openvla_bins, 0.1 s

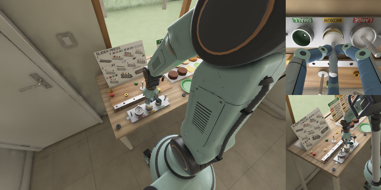R 46 40 652, 0 58 81, -100 -3 2, 6, tips 0 -11 146, 10 6 146, -10 6 146. Base. Head -30 55. Camera 670, 0 -58 -82

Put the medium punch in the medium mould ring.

128 129 130 128 128 128 0 128 128 128 128 128 128 128 128 128 128 128 128 128 128
